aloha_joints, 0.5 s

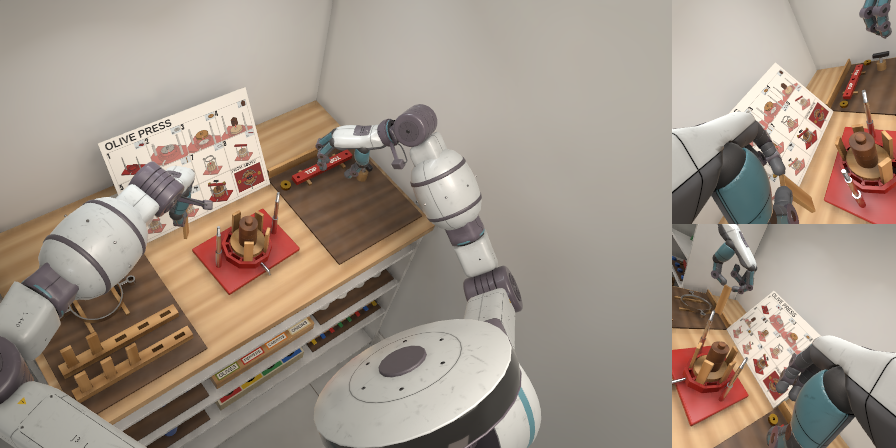R joints 33 48 6 102 72 -84 -23, 655 -454 260, 14 10 -99, 81 57 17, 45, tips 22 25 153, 34 90 155, 9 91 154. L joints 99 29 -92 95 70 -55 35, 742 -64 244, -1 -1 -100, -79 61 0, 8, tips 24 -37 133, 27 -75 135, 9 -56 78. Torso joints 558. Base. Camera -51 316 1430, 39 -45 -80, -60 -79 15
[1.723, 0.507, -1.608, 1.650, 1.218, -0.963, 0.605, 0.07, 0.024, -0.037, 0.133, 0.027, -0.075, 0.135, 0.009, -0.056, 0.078, 0.579, 0.833, 0.113, 1.785, 1.262, -1.468, -0.405, 0.38, 0.022, 0.025, 0.153, 0.034, 0.090, 0.155, 0.009, 0.091, 0.154, 0.558, 0.000, 0.000, 0.000]

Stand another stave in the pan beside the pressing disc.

[1.704, 0.311, -1.650, 1.659, 0.929, -1.187, 1.199, 0.00, 0.025, -0.043, 0.131, 0.028, -0.069, 0.133, 0.009, -0.056, 0.078, 0.581, 0.833, 0.113, 1.787, 1.263, -1.468, -0.404, 0.38, 0.021, 0.025, 0.153, 0.034, 0.090, 0.155, 0.009, 0.091, 0.154, 0.558, 0.000, 0.000, 0.000]
